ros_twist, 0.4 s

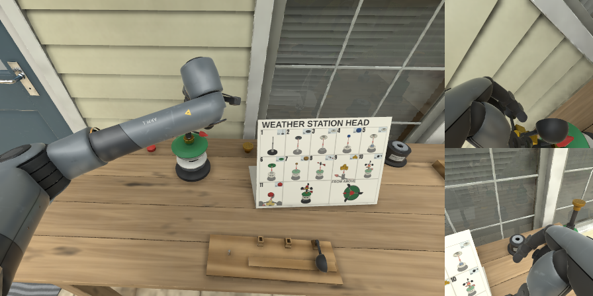R 497 -556 1082, 29 50 -82, 79 -61 -9, 31, tips 17 14 124, 26 78 125, 6 43 75, -13 40 66. L 661 130 1036, 11 27 -96, -98 -10 -14, 10, tips 17 -28 123, 25 -65 125, 6 -44 75, -13 -40 66. Base. Head 5 44. Camera 133 7 1403, 72 6 -69, 8 -100 0

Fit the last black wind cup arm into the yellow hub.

right_twist: {linear: {x: 0.000, y: 0.000, z: 0.000}, angular: {x: 0.00, y: 0.00, z: 0.00}}
right_gripper: {position: 0.031}
right_thumb: {thumb_x: 0.000, thumb_y: 0.000, thumb_z: 0.000}
right_index: {index_x: 0.000, index_y: 0.000, index_z: 0.000}
right_middle: {middle_x: 0.000, middle_y: 0.000, middle_z: 0.000}
right_ring: {ring_x: 0.000, ring_y: 0.000, ring_z: 0.000}
left_twist: {linear: {x: -0.035, y: -0.047, z: 0.086}, angular: {x: 0.00, y: -0.03, z: -0.24}}
left_gripper: {position: 0.011}
left_thumb: {thumb_x: 0.000, thumb_y: 0.000, thumb_z: 0.000}
left_index: {index_x: 0.000, index_y: 0.000, index_z: 0.000}
left_middle: {middle_x: 0.000, middle_y: 0.000, middle_z: 0.000}
left_ring: {ring_x: 0.000, ring_y: 0.000, ring_z: 0.000}
cmd_vel: {linear: {x: 0.000, y: 0.000}, angular: {z: 0.000}}
head: {pan: 0.00, tilt: 0.00}
